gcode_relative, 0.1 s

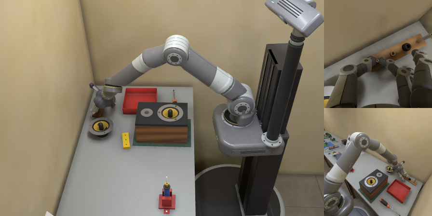R 751 -237 42, 41 -38 -83, -61 -79 6, 4, tips 0 -16 175, 30 99 175, 0 11 178, -30 99 175. Base. Camera 450 1254 1331, -2 -75 -66, -100 5 -2

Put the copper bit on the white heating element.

G91 G1 X0.0 Y0.0 Z0.0 A0.0 B0.0 C0.0 S0.0
